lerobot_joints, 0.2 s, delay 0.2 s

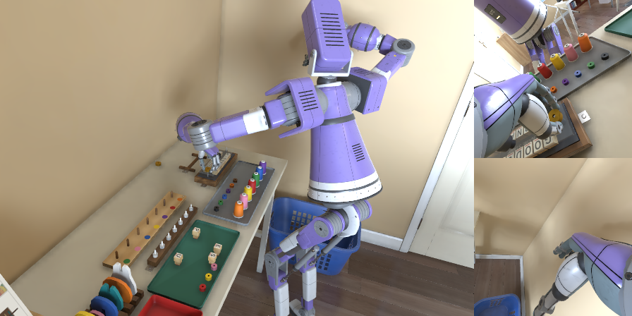R joints 23 114 17 111 102 -64 29, 452 -355 442, 0 0 -100, 100 0 0, 96, tips 15 -12 123, 21 106 124, 4 106 125, -13 107 122. L joints 74 56 -68 83 103 -96 -121, 385 297 68, 0 0 -100, 80 59 0, 21, tips 15 -28 124, 24 -64 125, 6 -64 125, -10 -43 56. Torso joints 462. Base. Camera -760 1061 893, 68 -55 -48, -59 -80 8
{"right_j1.pos": 23.0, "right_j2.pos": 114.5, "right_j3.pos": 17.5, "right_j4.pos": 110.6, "right_j5.pos": 102.3, "right_j6.pos": -63.8, "right_j7.pos": 29.1, "right_grip.pos": 100, "right_thumb_x.pos": 14.9, "right_thumb_y.pos": -12.0, "right_thumb_z.pos": 123.1, "right_index_x.pos": 21.1, "right_index_y.pos": 105.6, "right_index_z.pos": 124.2, "right_middle_x.pos": 3.9, "right_middle_y.pos": 106.3, "right_middle_z.pos": 125.3, "right_ring_x.pos": -12.5, "right_ring_y.pos": 106.7, "right_ring_z.pos": 121.6, "left_j1.pos": 74.0, "left_j2.pos": 56.5, "left_j3.pos": -68.2, "left_j4.pos": 82.9, "left_j5.pos": 103.1, "left_j6.pos": -96.0, "left_j7.pos": -120.9, "left_grip.pos": 22, "left_thumb_x.pos": 15.4, "left_thumb_y.pos": -28.4, "left_thumb_z.pos": 123.9, "left_index_x.pos": 23.9, "left_index_y.pos": -64.0, "left_index_z.pos": 125.0, "left_middle_x.pos": 6.4, "left_middle_y.pos": -64.4, "left_middle_z.pos": 124.7, "left_ring_x.pos": -9.9, "left_ring_y.pos": -42.8, "left_ring_z.pos": 55.6, "t1.pos": 462.4, "forward.pos": 0.0, "left.pos": 0.0, "turn_left.pos": 0.0}

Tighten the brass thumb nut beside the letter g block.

{"right_j1.pos": 23.1, "right_j2.pos": 114.4, "right_j3.pos": 17.5, "right_j4.pos": 110.7, "right_j5.pos": 102.3, "right_j6.pos": -63.8, "right_j7.pos": 29.2, "right_grip.pos": 100, "right_thumb_x.pos": 14.9, "right_thumb_y.pos": -12.0, "right_thumb_z.pos": 123.1, "right_index_x.pos": 21.1, "right_index_y.pos": 105.6, "right_index_z.pos": 124.2, "right_middle_x.pos": 3.9, "right_middle_y.pos": 106.3, "right_middle_z.pos": 125.3, "right_ring_x.pos": -12.6, "right_ring_y.pos": 106.7, "right_ring_z.pos": 121.6, "left_j1.pos": 68.8, "left_j2.pos": 62.3, "left_j3.pos": -64.0, "left_j4.pos": 86.8, "left_j5.pos": 107.9, "left_j6.pos": -84.3, "left_j7.pos": -106.4, "left_grip.pos": 27, "left_thumb_x.pos": 15.1, "left_thumb_y.pos": -25.1, "left_thumb_z.pos": 124.2, "left_index_x.pos": 23.9, "left_index_y.pos": -66.3, "left_index_z.pos": 125.1, "left_middle_x.pos": 6.4, "left_middle_y.pos": -66.6, "left_middle_z.pos": 124.9, "left_ring_x.pos": -9.9, "left_ring_y.pos": -42.6, "left_ring_z.pos": 55.9, "t1.pos": 462.4, "forward.pos": 0.0, "left.pos": -0.1, "turn_left.pos": 0.0}
